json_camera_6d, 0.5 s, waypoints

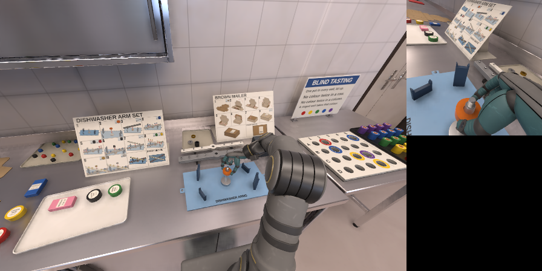R 109 157 671, -33 92 23, -76 -40 52, 21, tips 12 15 104, 13 61 105, 6 38 55. Base. Camera 625, 0 -80 -61
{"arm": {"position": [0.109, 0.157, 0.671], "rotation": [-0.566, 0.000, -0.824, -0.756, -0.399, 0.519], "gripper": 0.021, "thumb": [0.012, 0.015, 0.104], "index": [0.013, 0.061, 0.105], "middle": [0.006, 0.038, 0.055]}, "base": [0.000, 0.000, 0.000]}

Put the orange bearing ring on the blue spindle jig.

{"arm": {"position": [0.109, 0.206, 0.709], "rotation": [-0.567, 0.002, -0.823, -0.756, -0.399, 0.520], "gripper": 0.007, "thumb": [0.012, 0.016, 0.104], "index": [0.013, 0.060, 0.105], "middle": [0.006, 0.038, 0.056]}, "base": [0.000, 0.000, 0.000]}
